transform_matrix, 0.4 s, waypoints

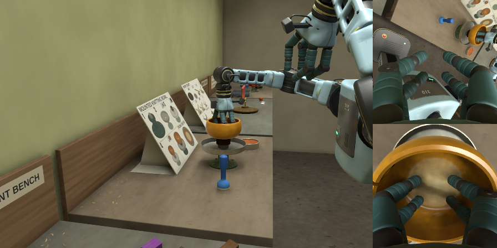R 489 -332 151, 0 0 -100, -48 88 0, 37, tips 18 -27 131, 19 26 130, -19 26 131, -19 -27 131. L 264 146 423, 27 -46 -85, 42 -74 53, 22, tips 18 19 131, 19 -19 132, -19 -19 131, -19 19 131. Camera 353 933 482, 22 -95 -23, -98 -22 -2
right matrix: -0.878 -0.478 -0.002 0.489 -0.478 0.878 0.003 -0.332 0.000 0.003 -1.000 0.151; gripper: 0.037; thumb: 0.018 -0.027 0.131; index: 0.019 0.026 0.130; middle: -0.019 0.026 0.131; ring: -0.019 -0.027 0.131
left matrix: 0.868 0.417 0.271 0.264 0.497 -0.738 -0.456 0.146 0.009 0.531 -0.848 0.423; gripper: 0.022; thumb: 0.018 0.019 0.131; index: 0.019 -0.019 0.132; middle: -0.019 -0.019 0.131; ring: -0.019 0.019 0.131

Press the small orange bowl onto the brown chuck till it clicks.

right matrix: -0.879 -0.478 0.001 0.488 -0.478 0.879 0.004 -0.332 -0.002 0.003 -1.000 0.138; thumb: 0.018 -0.028 0.131; index: 0.019 0.026 0.131; middle: -0.019 0.027 0.131
left matrix: 0.868 0.417 0.271 0.263 0.497 -0.738 -0.456 0.146 0.010 0.530 -0.848 0.423; thumb: 0.018 0.020 0.131; ring: -0.019 0.020 0.131
